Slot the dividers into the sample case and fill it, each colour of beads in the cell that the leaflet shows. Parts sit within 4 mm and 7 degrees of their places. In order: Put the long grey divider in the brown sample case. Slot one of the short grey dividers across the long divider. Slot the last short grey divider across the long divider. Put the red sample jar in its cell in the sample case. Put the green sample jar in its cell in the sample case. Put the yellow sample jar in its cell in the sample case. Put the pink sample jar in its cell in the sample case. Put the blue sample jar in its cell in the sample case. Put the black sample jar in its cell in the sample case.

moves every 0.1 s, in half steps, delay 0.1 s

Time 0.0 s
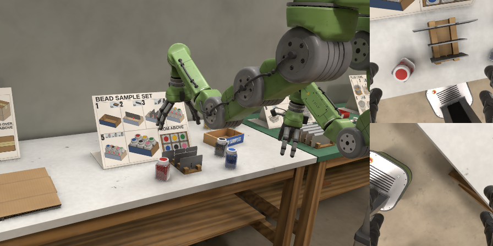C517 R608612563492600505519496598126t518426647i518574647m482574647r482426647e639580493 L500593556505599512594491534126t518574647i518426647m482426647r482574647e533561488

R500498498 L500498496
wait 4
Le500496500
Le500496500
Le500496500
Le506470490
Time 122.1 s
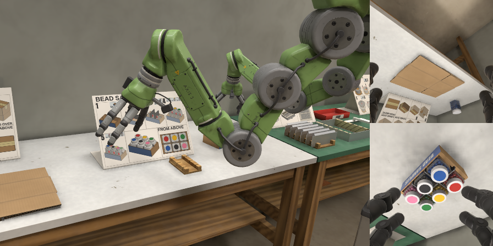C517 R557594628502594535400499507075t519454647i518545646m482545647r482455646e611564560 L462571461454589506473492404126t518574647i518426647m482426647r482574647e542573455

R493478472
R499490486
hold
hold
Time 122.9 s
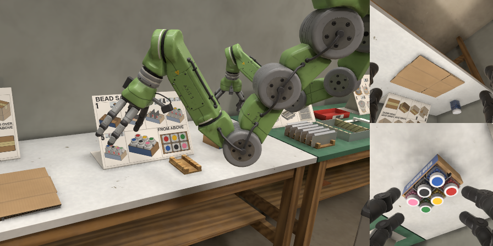C517 R555591623503595533400500507075t519454647i518545646m482545647r482455646e609562559 L462571461454589506473492404126t518574647i518426647m482426647r482574647e542573455

hold
hold
hold
hold
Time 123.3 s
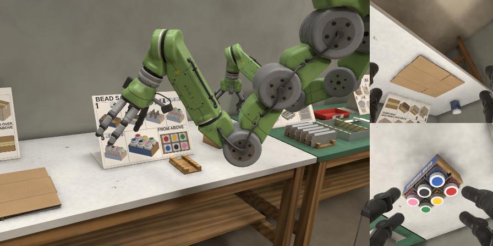C517 R555591623503595533400500507075t519454647i518545646m482545647r482455646e609562559 L462571461454589506473492404126t518574647i518426647m482426647r482574647e542573455

done
